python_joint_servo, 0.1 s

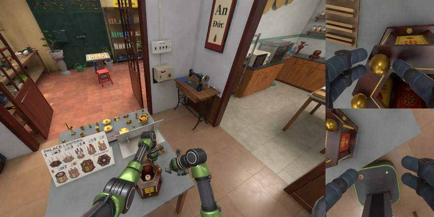R joints -5 -3 122 38 -99 109, 463 -129 1096, 17 -2 -99, -9 -100 0, 53, tips 0 -36 145, 12 35 146, -12 34 146. L joints -20 36 50 20 -105 47, 619 13 986, 20 9 -98, -88 -41 -22, 31, tips 0 25 145, 12 -24 147, -12 -24 147. Torso joints 822. Base. Head -6 38. Camera 121 -10 1841, 78 -9 -62, -11 -99 0
right.servo_j([-0.079, -0.053, 2.121, 0.663, -1.722, 1.900])
right.gripper.move(0.053)
right.move_thumb(0.000, -0.036, 0.145)
right.move_index(0.012, 0.035, 0.146)
right.move_middle(-0.012, 0.034, 0.146)
left.servo_j([-0.344, 0.623, 0.879, 0.341, -1.835, 0.816])
left.gripper.move(0.031)
left.move_thumb(0.000, 0.025, 0.145)
left.move_index(0.012, -0.024, 0.147)
left.move_middle(-0.012, -0.024, 0.147)
torso.move(0.822)
base.move(0.000, 0.000, 0.000)
head.move(-0.110, 0.660)

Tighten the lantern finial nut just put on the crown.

right.move_index(0.012, 0.035, 0.147)
right.move_middle(-0.012, 0.035, 0.146)
left.servo_j([-0.331, 0.577, 0.958, 0.476, -1.614, 1.397])
left.gripper.move(0.032)
